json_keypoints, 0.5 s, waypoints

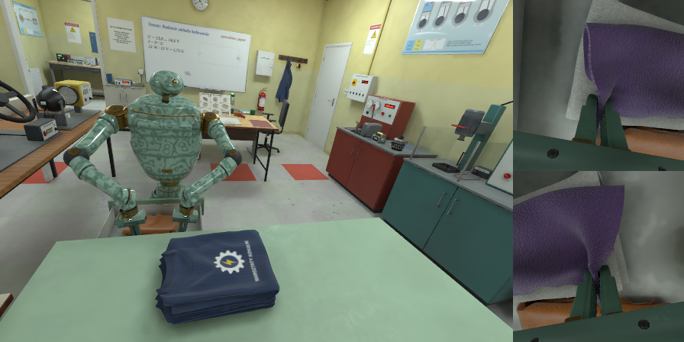R 539 -101 686, 9 17 -98, 0 -98 -18, 6. L 535 91 686, 9 -17 -98, 1 -98 17, 7. Base. Camera 1453 128 1459, -87 28 -41, 25 96 13
{"right": {"points": [528.3, -122.1, 803.7, 538.7, -88.2, 688.3, 538.7, -114.0, 683.7]}, "left": {"points": [523.7, 112.0, 803.2, 534.9, 78.2, 687.8, 534.6, 104.3, 683.2]}, "base": [0.0, 0.0, 0.000]}

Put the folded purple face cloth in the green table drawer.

{"right": {"points": [524.9, -123.1, 818.8, 535.3, -90.3, 703.2, 535.2, -114.1, 698.9]}, "left": {"points": [520.2, 113.4, 818.5, 531.3, 79.6, 703.1, 531.0, 105.9, 698.5]}, "base": [0.0, -0.2, 0.000]}
